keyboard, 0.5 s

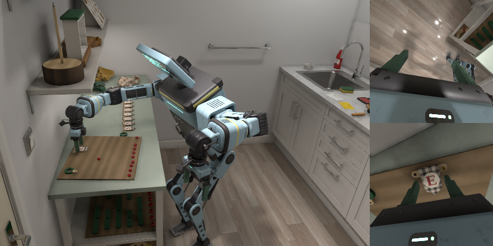R -559 941 1471, 0 100 1, -3 -1 100, 63. L 67 764 920, 0 100 0, -55 0 84, 110. Base. Camera 977, 2 47 88, 100 -4 0

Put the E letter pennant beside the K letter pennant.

R> f12 w1
